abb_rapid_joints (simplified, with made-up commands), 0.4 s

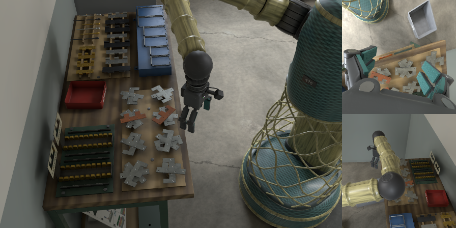R joints 119 41 69 113 110 80 -48, 665 -117 146, 0 1 -100, 92 40 0, 106. Torso joints 558. Camera 1198 470 1038, -40 -54 -74, -80 60 -1
MoveAbsJ [118.7,41.2,68.6,112.6,109.6,80.3,-47.6], v10, fine, tool0;
g_MoveTo 105.9;
Set_torso [558.5];

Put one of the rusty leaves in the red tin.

MoveAbsJ [118.0,47.5,63.9,107.3,106.3,79.9,-43.8], v300, fine, tool0;
